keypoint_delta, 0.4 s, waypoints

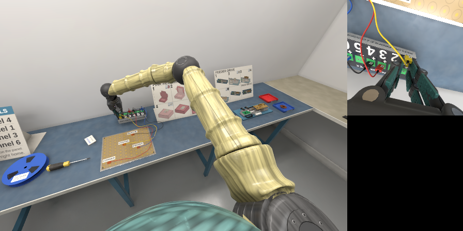R -397 596 703, -7 97 23, -96 0 -30, 17. Base. Head -25 41. Camera 681, 0 66 75, 100 0 0

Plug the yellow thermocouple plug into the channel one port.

R499489502490498501509498507 B500500500
